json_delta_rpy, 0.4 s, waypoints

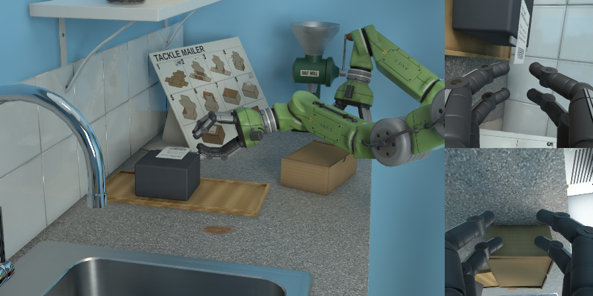R 433 -227 65, 8 30 -95, -99 16 -4, 48, tips 19 -35 147, 18 29 147, -18 28 147, -18 -29 147. L 718 27 94, 83 48 -27, 24 14 96, 22, tips 18 19 147, 18 -19 146, -18 -19 146, -18 19 146. Base. Camera 103 1333 532, 38 -88 -30, -92 -40 1

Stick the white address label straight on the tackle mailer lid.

{"right": {"position": {"x": 0.1, "y": -0.1, "z": -0.1}, "grip": 0.23, "thumb": {"thumb_x": 0.0, "thumb_y": 9.3, "thumb_z": -0.1}, "index": {"index_x": 0.0, "index_y": -3.7, "index_z": -0.1}, "middle": {"middle_x": 0.0, "middle_y": -3.5, "middle_z": -0.1}, "ring": {"ring_x": 0.0, "ring_y": 4.5, "ring_z": -0.1}}, "left": {"position": {"x": 3.1, "y": 2.3, "z": -1.6}, "rotation": {"roll": 0.0, "pitch": 0.0, "yaw": -0.1}, "grip": 0.18, "thumb": {"thumb_x": 0.0, "thumb_y": -0.5, "thumb_z": -0.2}, "index": {"index_x": 0.0, "index_y": -0.4, "index_z": -0.1}, "middle": {"middle_x": 0.0, "middle_y": -0.5, "middle_z": -0.1}, "ring": {"ring_x": 0.0, "ring_y": 0.0, "ring_z": -0.2}}, "base": {"forward": -0.1, "left": 0.0, "turn_left": 0.0}}
